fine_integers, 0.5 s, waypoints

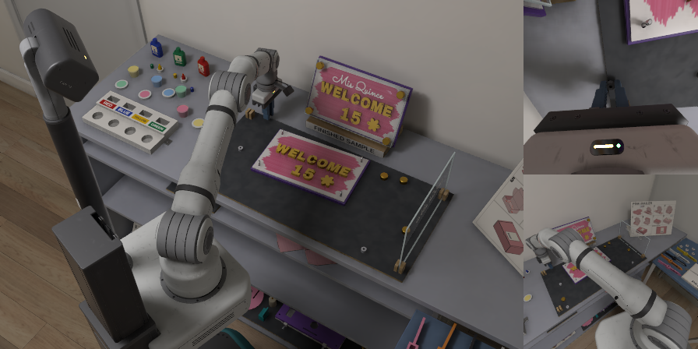R 648 422 29, 0 0 -100, -96 -29 0, 14. Base. Camera -318 -828 1487, 40 54 -74, 77 -63 -5
64784,42189,2878,-25271,18658,54,1362,0,0,0

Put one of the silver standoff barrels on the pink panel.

63540,36898,8576,-23996,20326,-64,765,23,0,1
